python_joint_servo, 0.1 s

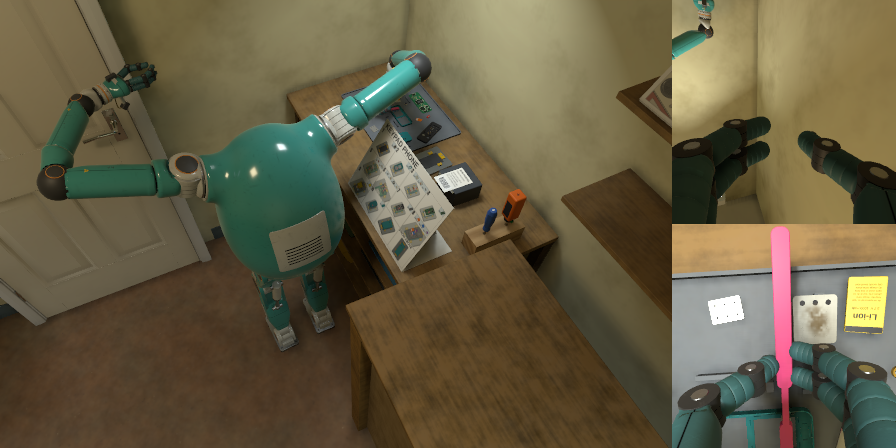R joints 43 105 -70 84 132 -59 -21, 322 -579 859, 4 27 -96, 100 -6 3, 7, tips 0 -12 145, 12 12 146, -12 11 146. L joints 110 108 -95 114 19 43 -2, 439 212 1281, 35 -94 -1, 94 35 -1, 22, tips 0 20 146, 12 -19 147, -12 -19 147. Torso joints 475. Base. Camera -1017 249 2275, 53 -24 -82, -45 -89 -3
right.servo_j([0.755, 1.840, -1.223, 1.465, 2.305, -1.028, -0.375])
right.gripper.move(0.007)
right.move_thumb(0.000, -0.012, 0.145)
right.move_index(0.012, 0.012, 0.146)
right.move_middle(-0.012, 0.011, 0.146)
left.servo_j([1.922, 1.884, -1.652, 1.993, 0.329, 0.745, -0.037])
left.gripper.move(0.022)
left.move_thumb(0.000, 0.020, 0.146)
left.move_index(0.012, -0.019, 0.147)
left.move_middle(-0.012, -0.019, 0.147)
torso.move(0.475)
base.move(0.000, 0.000, 0.000)

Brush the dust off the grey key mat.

right.servo_j([0.765, 1.833, -1.213, 1.451, 2.298, -1.047, -0.368])
right.gripper.move(0.000)
right.move_thumb(0.000, 0.011, 0.133)
right.move_index(0.012, -0.010, 0.135)
right.move_middle(-0.012, -0.009, 0.136)
